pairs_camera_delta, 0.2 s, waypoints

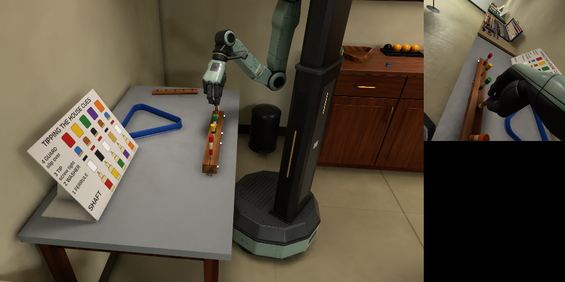R 20 -178 1348, -1 83 55, -42 50 -76, 10, tips 20 41 148, 30 69 150, 8 69 149, -14 52 68. Base. Camera 767, 1 -83 -55

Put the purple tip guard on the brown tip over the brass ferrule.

position x=+0 y=+2 z=+1 grip=-10 thumb thumb_x=+1 thumb_y=+9 thumb_z=-2 index index_x=-1 index_y=-4 index_z=-1 middle middle_x=+0 middle_y=-4 middle_z=-2 ring ring_x=+0 ring_y=-1 ring_z=+0 | base forward=+0 left=+0 turn_left=+0.0
